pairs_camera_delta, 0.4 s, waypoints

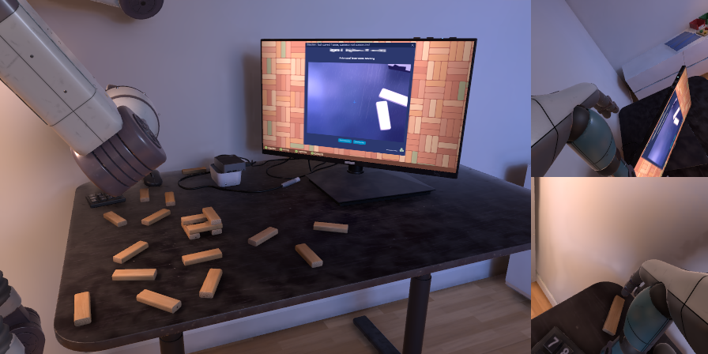R -461 0 1229, 2 95 31, -69 -21 69, 66, tips 21 -1 153, 22 117 155, 9 54 93. L 98 -541 1043, 1 95 32, -86 17 -47, 119, tips 21 14 152, 30 -130 154, 6 -130 154. Camera 424, -1 -95 -32

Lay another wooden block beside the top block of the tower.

R: position x=-12 y=-2 z=+10 rotation rx=+0.5 ry=-0.3 rz=-0.1 grip=-1 thumb thumb_x=+0 thumb_y=+0 thumb_z=+0 index index_x=+0 index_y=+1 index_z=+0 middle middle_x=+0 middle_y=+0 middle_z=+0 | L: position x=+1 y=+0 z=-1 thumb thumb_x=+0 thumb_y=+0 thumb_z=+0 index index_x=+0 index_y=+0 index_z=+0 middle middle_x=+0 middle_y=+0 middle_z=+0
